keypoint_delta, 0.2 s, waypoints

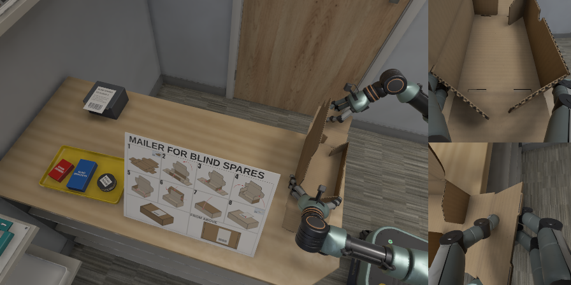R 442 863 660, -69 71 -11, 15 29 95, 1, tips 0 -9 143, 12 15 146, -12 3 142. L 337 871 372, 34 57 75, 91 1 -42, 126, tips 0 80 143, 12 -80 143, -12 -74 145. Base. Camera 905, 1 84 53, 100 -1 0

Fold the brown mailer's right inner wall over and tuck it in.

R500500498500502507499499498t500516492i500482493m500493497 L500500500495501502503500498t500483506i500510504m500517505 B500500500
